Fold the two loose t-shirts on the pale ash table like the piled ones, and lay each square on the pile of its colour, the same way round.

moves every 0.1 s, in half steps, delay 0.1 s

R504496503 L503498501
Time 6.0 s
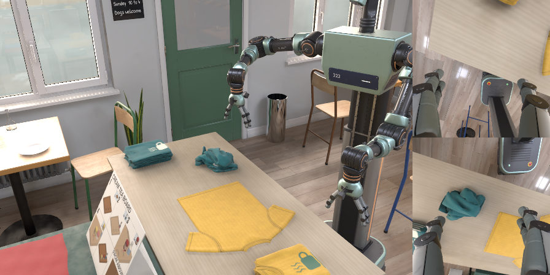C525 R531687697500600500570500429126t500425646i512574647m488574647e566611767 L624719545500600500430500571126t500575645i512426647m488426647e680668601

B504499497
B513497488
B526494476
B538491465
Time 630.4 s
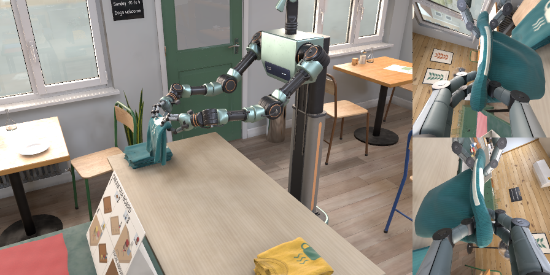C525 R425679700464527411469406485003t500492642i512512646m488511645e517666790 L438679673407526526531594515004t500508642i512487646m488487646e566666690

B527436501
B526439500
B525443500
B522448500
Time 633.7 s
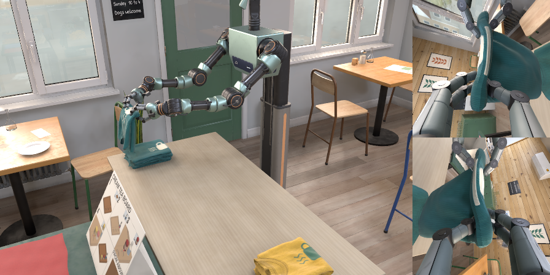C525 R387680733464526411469406485003t500492642i512512646m488511645e479665822 L400679705407526526531594515004t500508642i512487646m488487646e528665722

R488512504497500504500 L491512505497498504500
R490510503497500504500 L493512504
R496512505498500505500 L496516505497500504500
R501514506 L500514504499500503500
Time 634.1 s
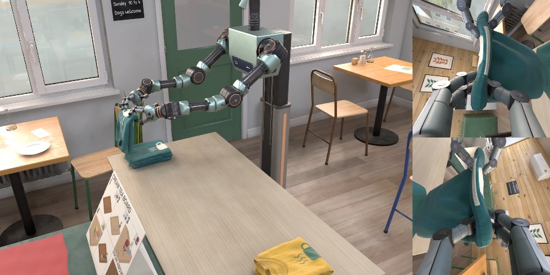C525 R384682733463524410471405486003t500492642i512512646m488511645e477663822 L398683706406524525528595514004t500508642i512487646m488487646e526663722

R506518506 L507516505
R510518506 L513518507
R518520509 L518520509
R523520510 L521520509
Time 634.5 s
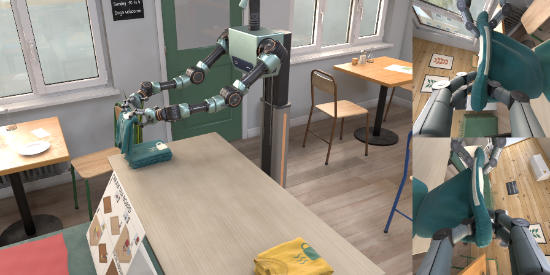C525 R385687734463524410473405486003t500492642i512512646m488511645e478665823 L399687706406524525528595514004t500508642i512487646m488487646e527665723

R525518509 L523520510
R525520509 L526518511
R526520511 L526520511
R526518511 L526520511
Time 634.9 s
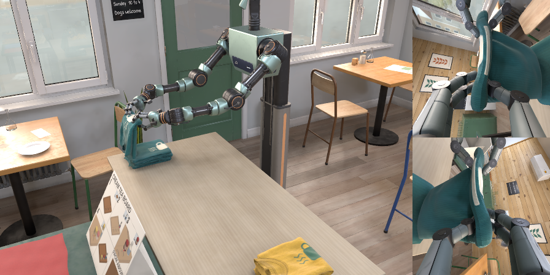C525 R389692736463524410473405486003t500492642i512512646m488511645e482670825 L403692708406524525528595514004t500508642i512487646m488487646e532670726

R526520511 L526520511
R524520512 L524520512
R523518513 L523518513
R523518513 L523518513
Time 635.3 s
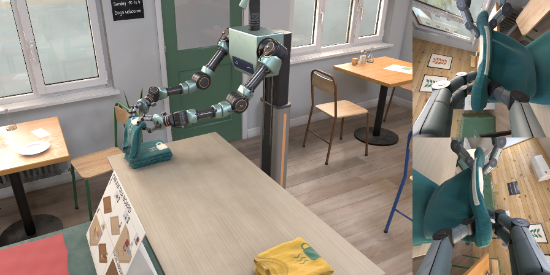C525 R394696738463524410473405486003t500492642i512512646m488511645e487675827 L407696710406524525528595514004t500508642i512487646m488487646e536675728

R523520513 L524520512
R524520512 L524522512
R524520512 L523520513
R524522512 L523520513
